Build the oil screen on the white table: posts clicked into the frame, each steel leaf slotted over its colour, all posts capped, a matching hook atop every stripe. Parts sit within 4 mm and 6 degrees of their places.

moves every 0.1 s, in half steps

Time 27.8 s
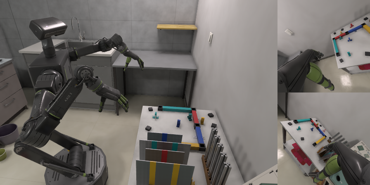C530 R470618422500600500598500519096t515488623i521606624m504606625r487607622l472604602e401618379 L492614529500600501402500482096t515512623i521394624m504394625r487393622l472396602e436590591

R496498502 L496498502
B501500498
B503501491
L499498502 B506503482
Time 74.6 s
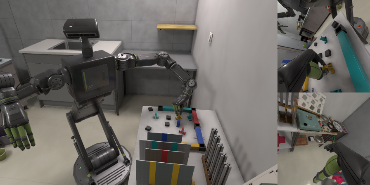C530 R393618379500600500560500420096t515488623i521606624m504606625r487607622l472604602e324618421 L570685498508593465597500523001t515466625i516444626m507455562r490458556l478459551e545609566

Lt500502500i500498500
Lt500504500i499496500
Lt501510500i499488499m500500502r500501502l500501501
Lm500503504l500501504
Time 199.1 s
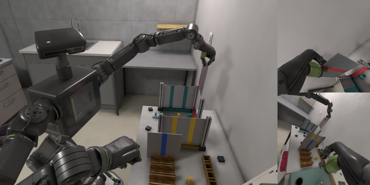C530 R491611342523594525564466569017t515531624i524563625m506563625r490540566l479540559e404614302 L600592494509596525401505515000t515460624i524448626m507446625r489457556l479460552e504567516

L498502499500496500500
L502506497500492500500
L504508495500490500500
L504508495500490500500
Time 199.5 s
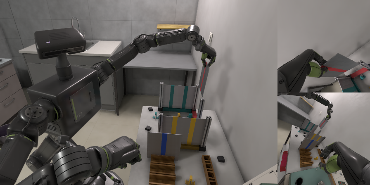C530 R491611342523594525564466569017t515531624i524563625m506563625r490540566l479540559e404614302 L601594494507596526401505509000t515460624i524448626m507446625r489457556l479460552e505567515

L501506498500492500500
L497504500
L497504500
L497506500
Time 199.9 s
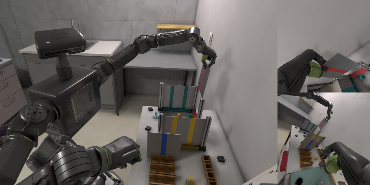C530 R491611342523594525564466569017t515531624i524563625m506563625r490540566l479540559e404614302 L601595493506596526400505506000t515460624i524448626m507446625r489457556l479460552e506568514

L497510500e504514505
L497512500e504518508
L499508502
hold
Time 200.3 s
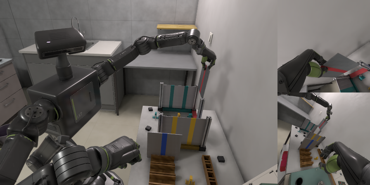C530 R491611342523594525564466569017t515531624i524563625m506563625r490540566l479540559e404614302 L601598493506596526400505506000t515460624i524448626m507446625r489457556l479460552e506570515

hold
L496496499
hold
L496498502
